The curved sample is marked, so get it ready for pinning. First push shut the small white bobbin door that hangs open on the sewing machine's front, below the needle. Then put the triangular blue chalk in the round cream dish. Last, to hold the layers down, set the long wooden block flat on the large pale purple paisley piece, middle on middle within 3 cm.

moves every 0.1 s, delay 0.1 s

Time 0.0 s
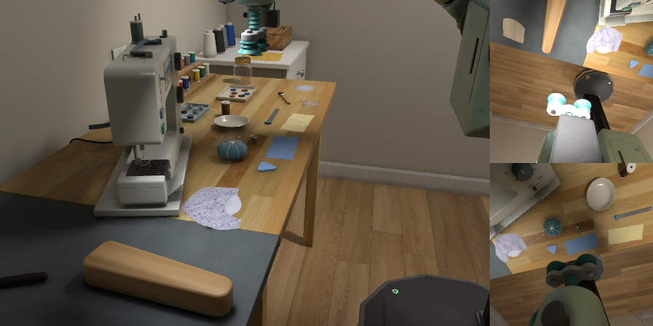C525 R507554518500600500528500596040e574484541 L503531407501600500527500596040e570461437

hold
Le503498497
Le507494492
Le510492488
Le511492487
L499502502500499501500
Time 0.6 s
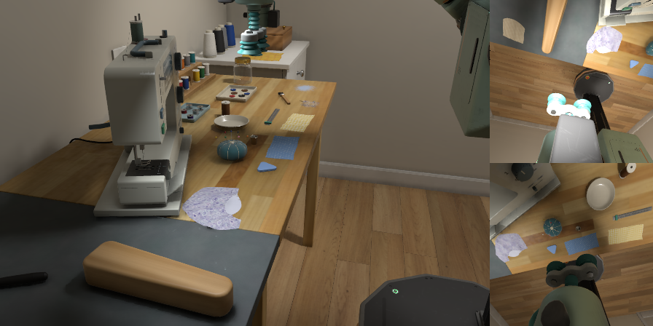C525 R507554518500600500528500596040e574484541 L503531407501600500527499596040e573458433

L498508506500499503500e504498502
L495517514501498507500
L492528522501496512500
L489536528501495515500
L488540532502494516500
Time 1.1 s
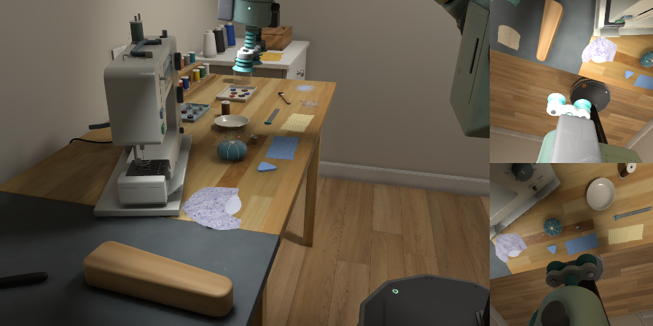C525 R507554518500600500528500596040e574484541 L499543415486599501522502598040e574459440

L488542533502494517500
L488543532502494517500
L488543532503494517500e492512518
L487543533503494517500e489509506
L487543533503493518500e485510500
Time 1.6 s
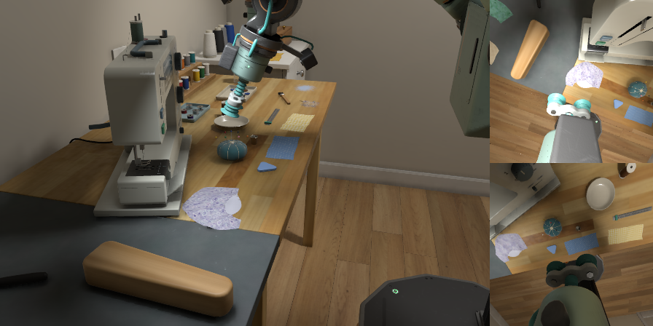C525 R507554518500600500528500596040e574484541 L493565432458591502510503599040e570465450

L488543533502493518500e479514501
L488541533502494517500e474519503
L489540532502495516500e470525505
L490534527502495514500e472526504
L493524519502496510500e478521502
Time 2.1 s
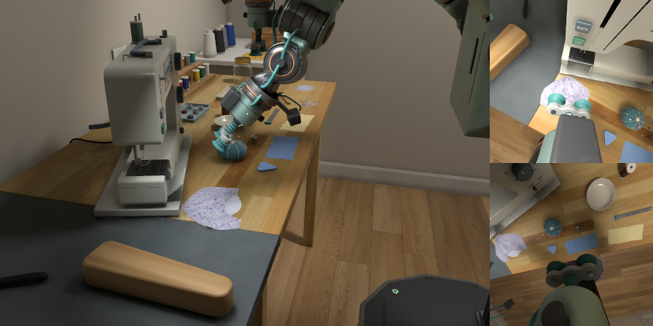C525 R507554518500600500528500596040e574484541 L486586448434575498499501600040e557476451

L496514512501498507500e485514499
L498508506501499504500e490508497
L499504503e494504497
Le497501498
hold
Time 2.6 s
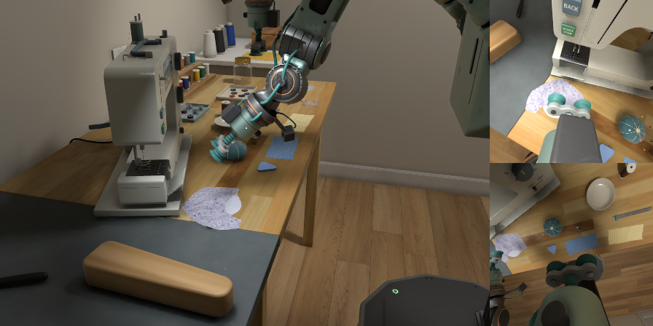C525 R507554518500600500528500596040e574484541 L485590451430571498497500600040e552480450

L501500500
hold
L499503500
L496509499
L492519498
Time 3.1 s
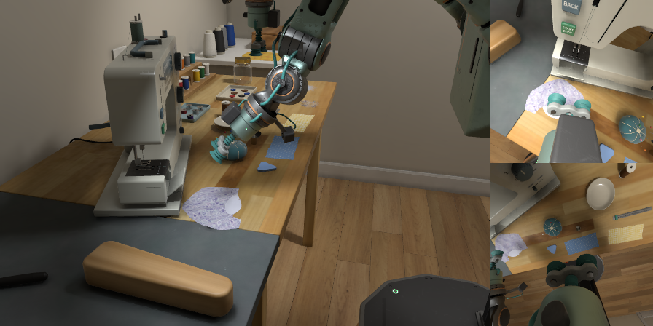C525 R507554518500600500528500596040e574484541 L485592451430571498497500600040e551481450

L487531496500499500500
L482536496
L478534496500499501500
L476523497
L477509497
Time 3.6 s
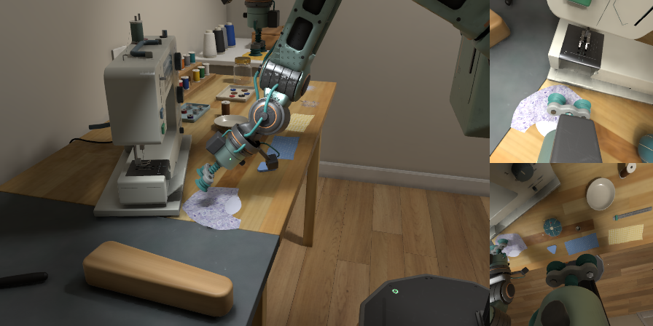C525 R506554518500600500528500596040e574484541 L475608449429571497495500600040e540496450

L479499498
L482496499
L485496500
L487496500
L488496499
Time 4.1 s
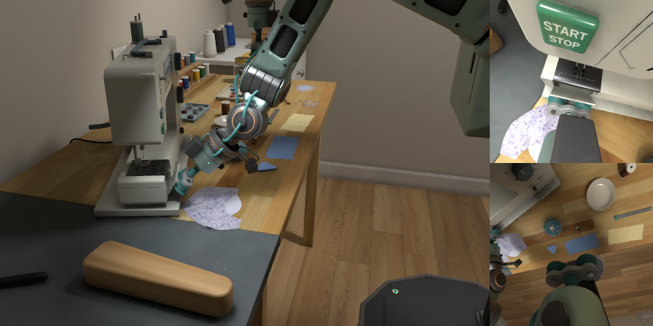C525 R507554518500600500528500596040e574484541 L465607449429571497495500600040e538499448

L490496499
L492497500
L496498500500500500500
L498499500
hold
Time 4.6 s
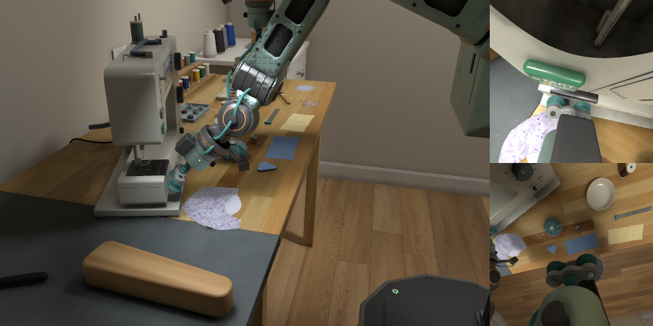C525 R507554518500600500528500596040e574484541 L463605448429571497495500600040e537499447

hold
hold
hold
hold
hold
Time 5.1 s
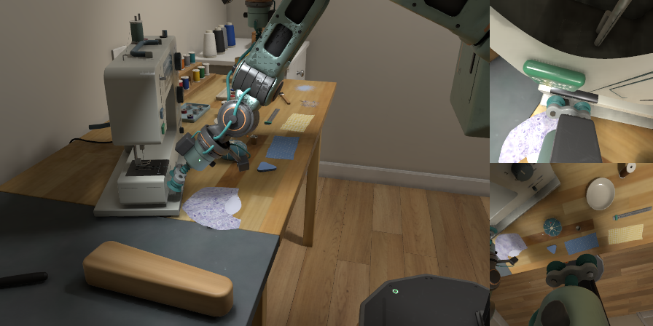C525 R507554518500600500528500596040e574484541 L463605448429571497495500600040e537499447

hold
hold
R500506495 L505496501
R500514489 L512490500
R501526480 L524481497501498499500
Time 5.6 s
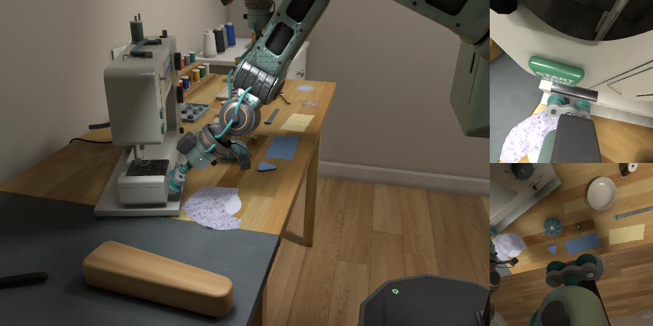C525 R507557516500600500528500596040e573485541 L465604448429571497495500600040e538497447

R502535472 L531475491502495497500
R502541467 L526476482504491494500
R501543465 L514482473506487491500
R500545463 L503489468507485490500
R501545463 L496493466507484490500
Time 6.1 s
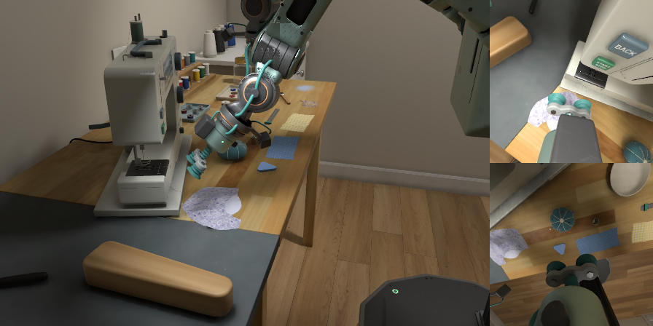C525 R507578499501600501528499596040e566497533 L475593438438578491478493597040e544483439

R502544466499499501500 L494495466507484490500
R502540469 L493494467506485490500
R501531476 L493494468506485490500
R500521483 L493495467507484490500
R500512490500500500500 L493495467507484490500
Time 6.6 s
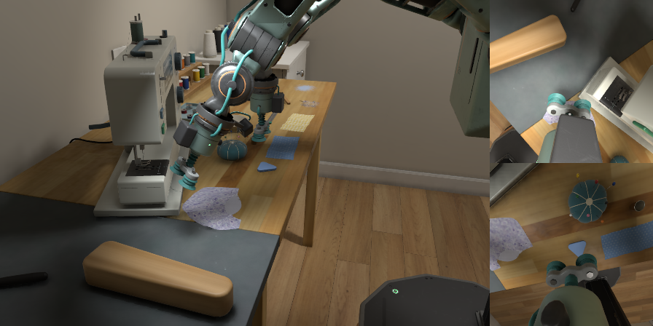C525 R508596485500600500527500596040e562510523 L471591421457589487450488586040e543482424

R500505495 L493495468507485490500
R501502499 L493495468506485490500
L493495468506485491500
L493495467507485491500
L493495467507485491500
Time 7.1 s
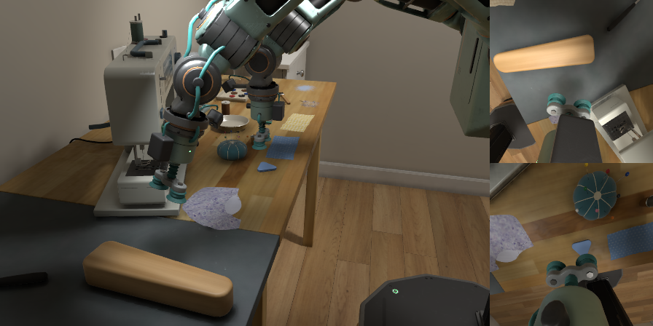C525 R508598484500600500527500596040e562511522 L468588404476597489427490567040e540486410

L493495467507484490500
L493495468507485490500
L493495470506486491500
L494496471506486492500
L496497478504489494500
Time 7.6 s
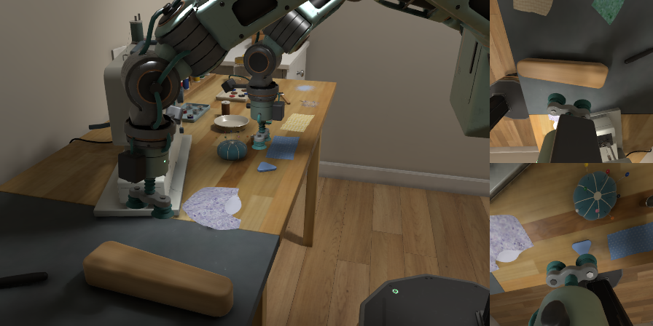C525 R508598484500600500527500596040e562511522 L464586388495600497410497544040e537494400

L497498485503493496500
L498498492502496497500
L499499496
hold
hold
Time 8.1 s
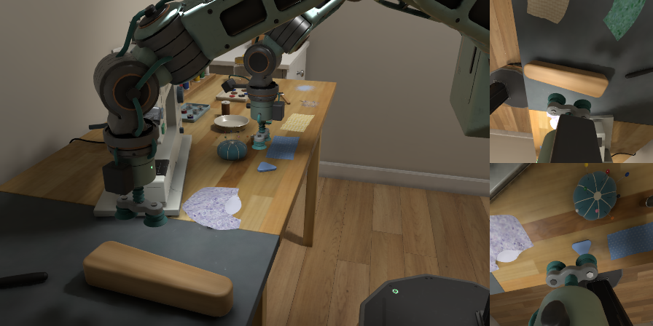C525 R508598484500600500527500596040e562511522 L463585383500600500407500537040e535498397

hold
R500505500
R501513500500500500460
R502525500
R503533501
R502533501
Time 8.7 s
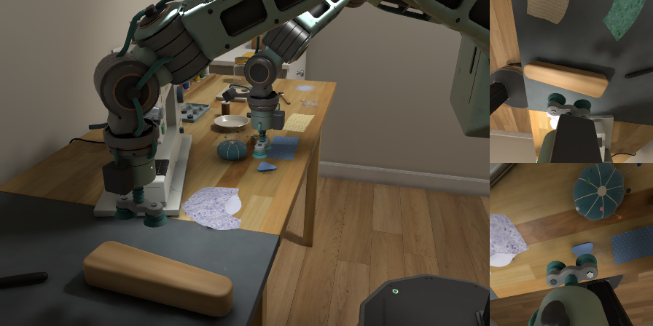C525 R509607484500600500527500596000e561517522 L463585383500600500407500537040e535498397

R501526500
R501518500
R501512500
hold
hold
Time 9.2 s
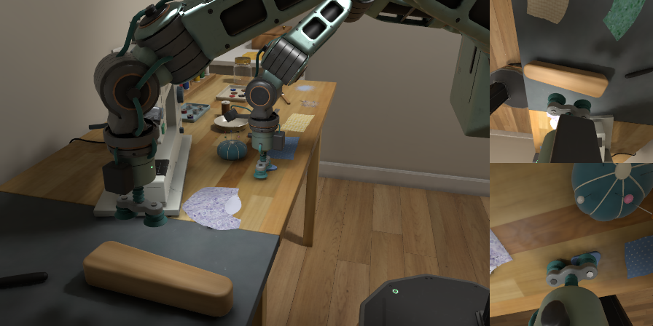C525 R509615484501600502527498596000e560523520 L463585383500600500407500537040e535498397

R500498500
R500491500
R500476500e501484513
R500463500e502479514
R500458500e504475512
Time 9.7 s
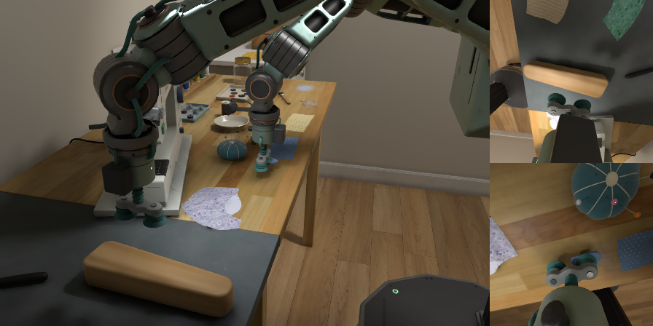C525 R509607484500600503527497596000e561517521 L463585383500600500407500537040e535498397

R499460500e506473509
R499469500
R499480500
R500491500
hold
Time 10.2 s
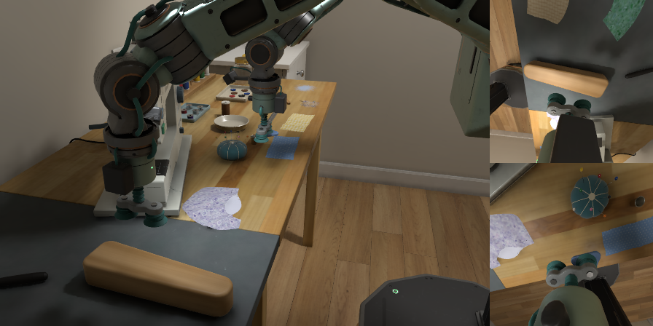C525 R509593484501600503527497596000e563508521 L463585383500600500407500537040e535498397

R499500500496500501500
hold
R499500500496500501500
R500500500496500501500
hold
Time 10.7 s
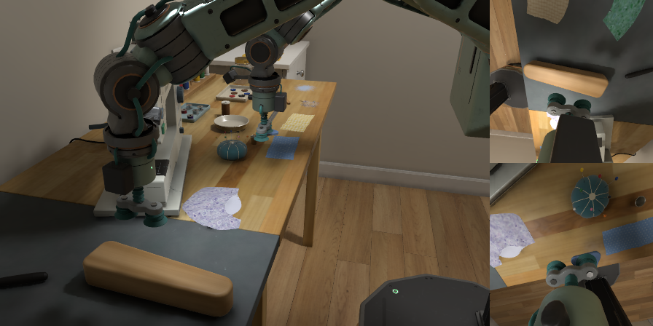C525 R509593484500600501527499596000e563508522 L463585383500600500407500537040e535498397

R499500500496500501500
R499500500
hold
R500500501
R498499507496500501500
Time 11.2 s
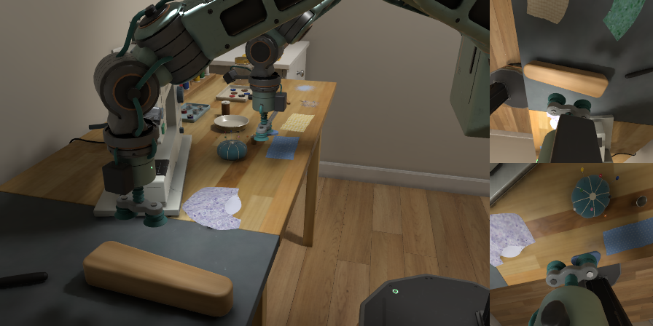C525 R509593484500600500527500596000e563508523 L463585383500600500407500537040e535498397

R495497515
R490495528495500502500
R486493540494501502500
R484493549493501502500
R483494553493500502500
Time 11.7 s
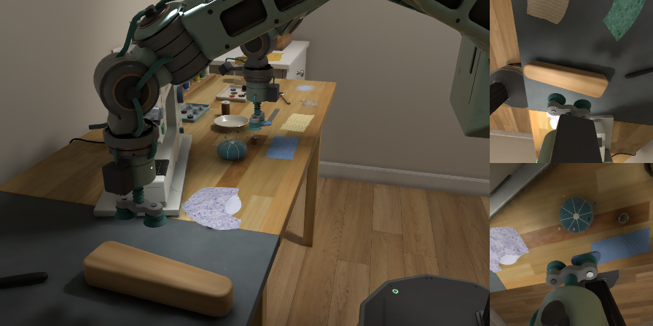C525 R504590500499600496527504596000e563506537 L463585383500600500407500537040e535498397

R483496552493500502500
R483497553493500502500
R483499553493500502500
R483501553493500502500
R483503553493500502500
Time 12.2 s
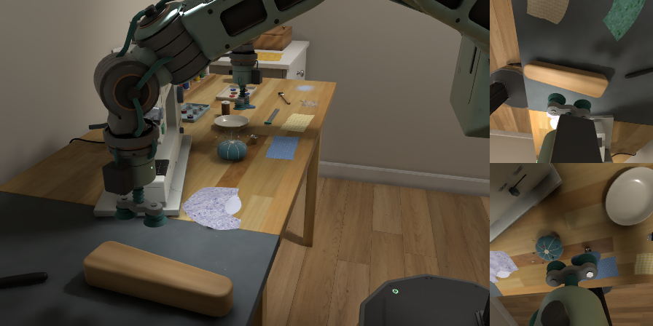C525 R495589528497599488527512596000e564507553 L463585383500600500407500537040e535498397

R484505552493500503500
R484507550494500503500
R485509546494500502500
R489508535
R493505524496501502500
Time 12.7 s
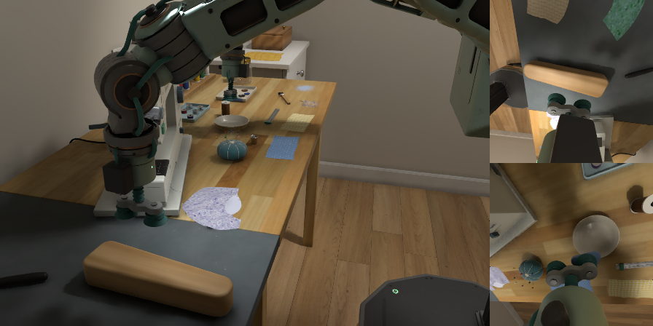C525 R487593552495598482526519595000e563514560 L463585383500600500407500537040e535498397

R496502513496501502500
R498501506
hold
hold
hold
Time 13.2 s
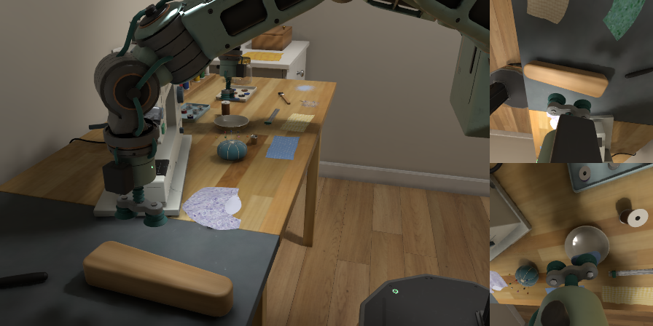C525 R486594555494598481527520594000e563516562 L463585383500600500407500537040e535498397

hold
R500506500 L501507501
R501513501 L502516501500500500460
R502525502 L503531502
R503534502 L504542502
R502534501 L504542502
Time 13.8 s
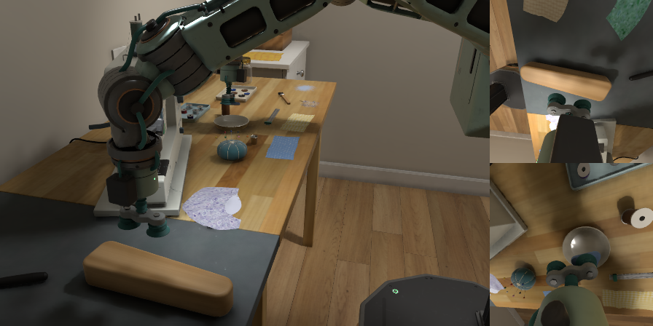C525 R487601556494598481527520594000e562521563 L464594384500600500407500538000e533504396

R501527501 L503534502
R501518501 L502523501
R501512501500500500530 L502515501
R500506500 L501507500
L500504500
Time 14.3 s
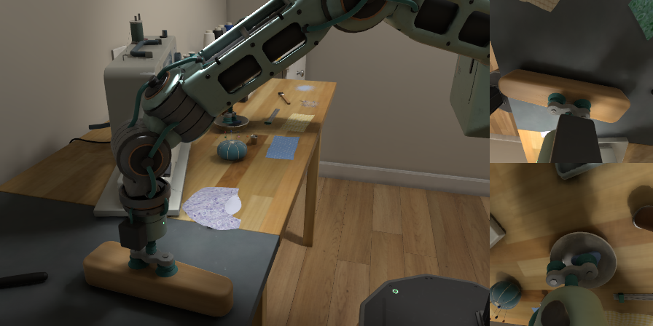C525 R488612556495598483527518595000e561527561 L465607384500600500407500537000e531510396

hold
R499499500
R499493499 L499500499
R499484499e502491501 L499496499
R500469500e503484502 L500489499
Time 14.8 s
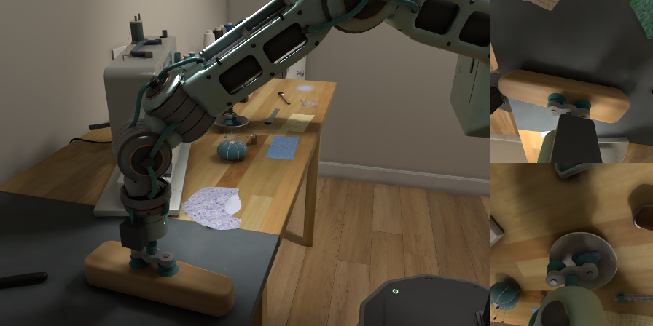C525 R487610556495598481527520594040e561525563 L465607384500600500407500537000e531510396

R500456500e505473500 L500481500
R501448501e506468498 L501473501
R501451500 L501469500
R500462500 L500473500
R500476500 L500482500
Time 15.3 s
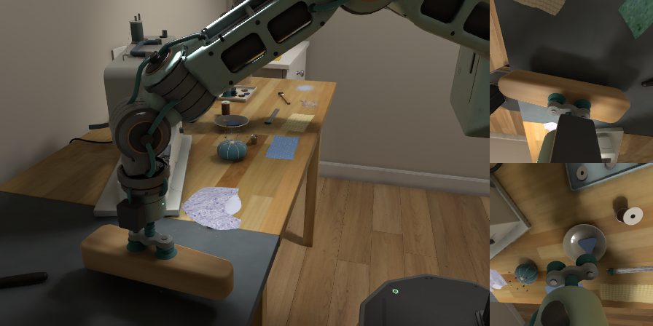C525 R487588556494598481527520594040e564512562 L465596384500600500407500537000e534502396

R500489500
L500497500
hold
hold
L505498505500503500500
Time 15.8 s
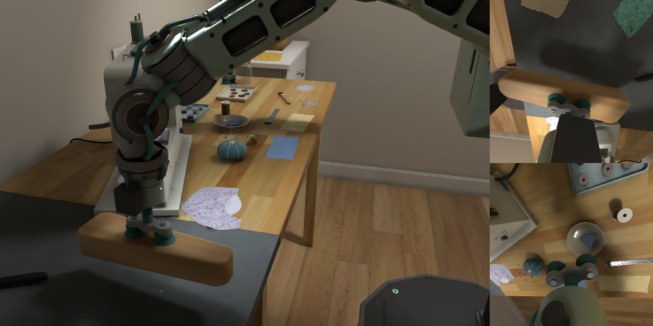C525 R487583556494598481527520594040e564510562 L465594384500600500407500537000e534501396

L511499512500506500500
L520498523500511500500
L529498532500515500500
L535498538500518500500
L537498539500519499500
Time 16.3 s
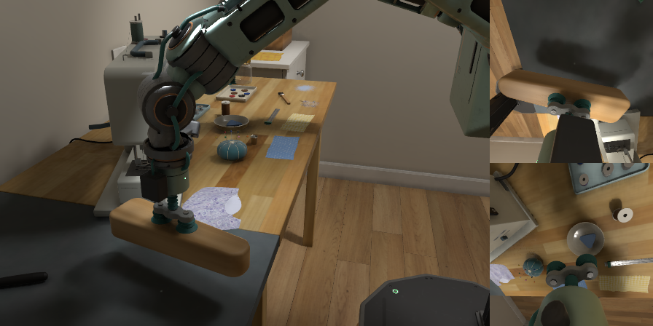C525 R487583556495598481527520594040e564510562 L477594397499600500417500556000e539490400

L537498540500519499500
L535499540500519499500
L530499540500519500500e510483525
L523499539500519500500e507488527
L514498539500519499500e503493526
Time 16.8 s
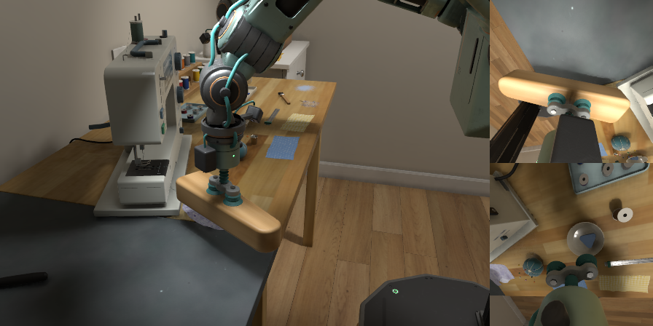C525 R487583556495598481527520594040e564510562 L493594418499600500442500581000e545480412

L504499539500519499500
L492499538500519500500
L483499538500519500500
L476501538500519500500
L474505536500519500500
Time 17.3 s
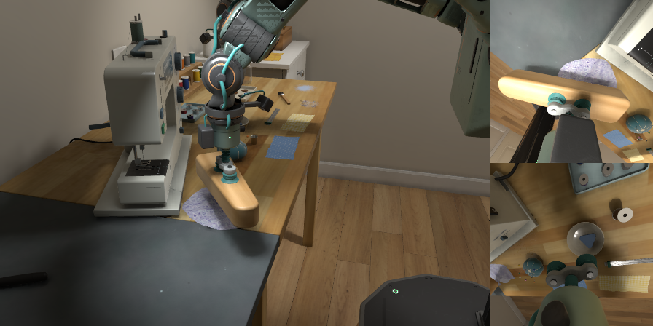C525 R487583556494598481527520594040e564510562 L488594438500600499473501596000e542483426

L479515528500514501500
L487525517501509501500
L494525507
L498518502
L500511500500500500500
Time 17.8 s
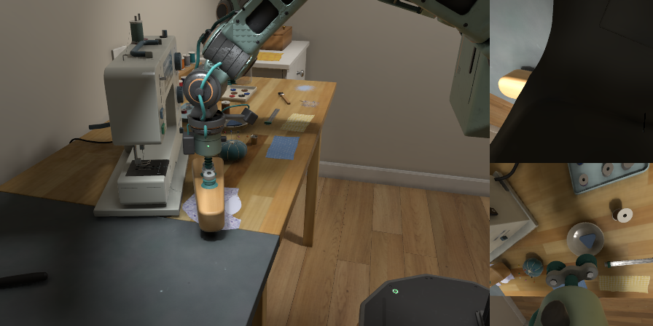C525 R487583556495598481527520594040e564510562 L481605446500600500488500599000e536494433

L501509500500500500530
L500505499
L500502499
hold
L501499500
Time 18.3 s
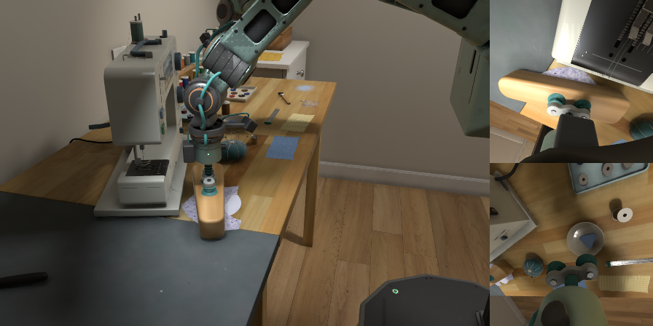C525 R487583556494598481527520594040e564510562 L481607446500600500488500599040e535496433

L501492500
L501482500
L503467499
L507455498
L513450496
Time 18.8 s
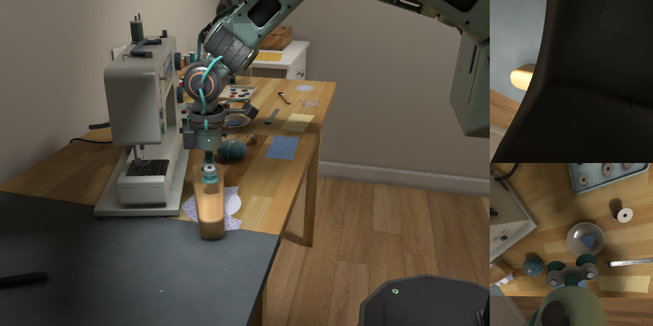C525 R487584556495598481527520594040e564510562 L483595446500600500488500599040e540487431

L517453495
L514464496
L509477497
L504489499
hold
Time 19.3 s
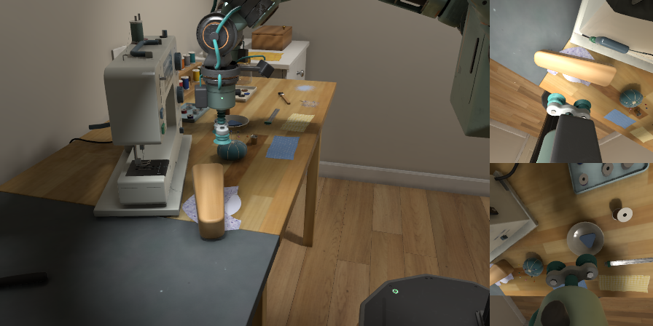C525 R487583556494598481527520594040e564510562 L489578444500600500488500599040e549475429

hold
hold
hold
hold
hold
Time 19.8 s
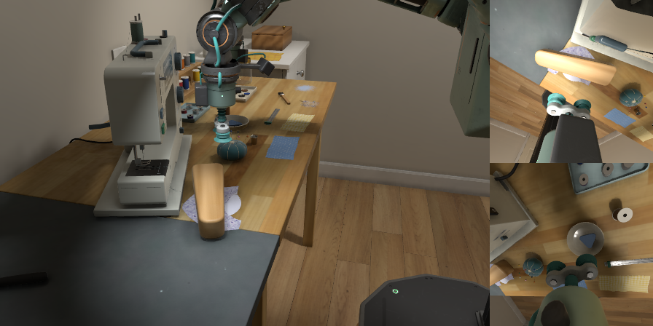C525 R487583556494598481527520594040e564510562 L489578444500600500488500599040e549475429

hold
hold
hold
hold
hold
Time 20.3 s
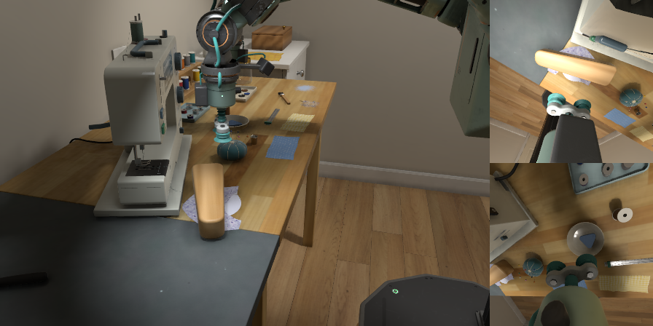C525 R487583556494598481527520594040e564510562 L489578444500600500488500599040e549475429

done
